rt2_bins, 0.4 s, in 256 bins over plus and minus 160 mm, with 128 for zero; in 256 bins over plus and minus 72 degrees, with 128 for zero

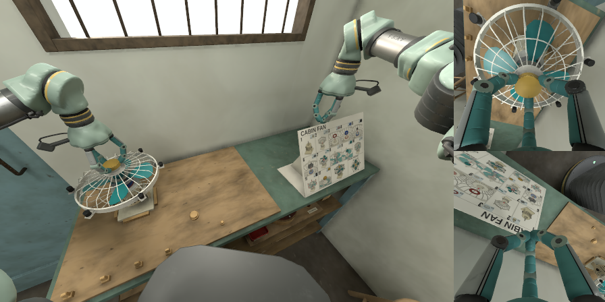R 640 -263 335, 0 0 -100, -50 86 0, 0, tips 0 -6 146, 7 5 147, -6 6 147. L 407 433 248, 0 -1 -100, 16 99 -1, 38, tips 0 25 146, 25 -14 146, -23 -14 146. Base. Camera 111 13 593, 76 10 -64, 13 -99 0

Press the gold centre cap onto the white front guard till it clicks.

0 128 128 128 128 128 128 255 128 128 128 128 128 128 128 128 128 127 128 124 128 128 128 214 128 128 128 128 128 128 128 128 128 128 128 128
